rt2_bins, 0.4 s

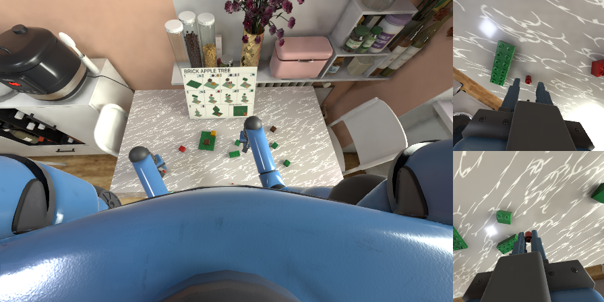R 447 -131 64, 0 0 -100, -17 -99 0, 15. L 324 350 51, 0 0 -100, 57 -82 0, 36. Base. Camera 88 -2 857, 38 -1 -92, -3 -100 0

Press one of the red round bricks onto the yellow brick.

0 163 195 130 128 129 130 255 128 128 128 128 128 128 158 128 128 128
